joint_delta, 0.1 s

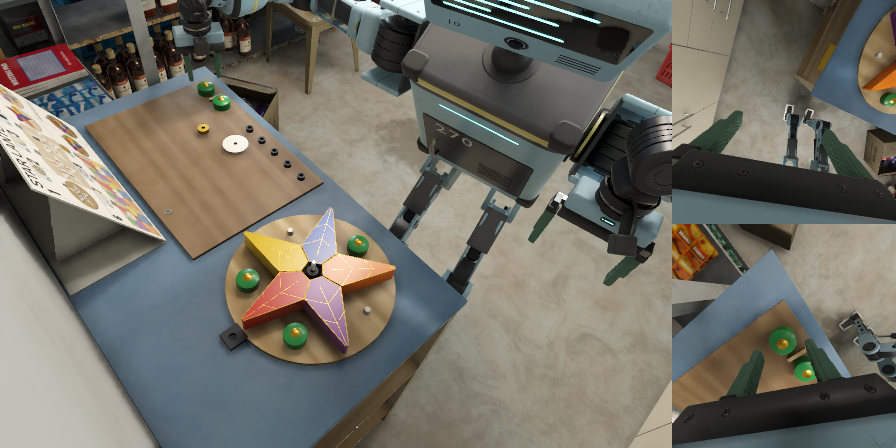R joints 134 111 -91 98 -92 100 -68, 280 -668 64, 0 1 -100, -83 56 0, 58. L joints 156 57 -88 122 -58 105 -111, 377 251 238, 0 0 -100, 0 -100 0, 110. Torso joints 326. Base. Camera 934 151 784, -53 -30 -79, -59 80 9

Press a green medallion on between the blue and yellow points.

R487502474499499461499500 B500500500
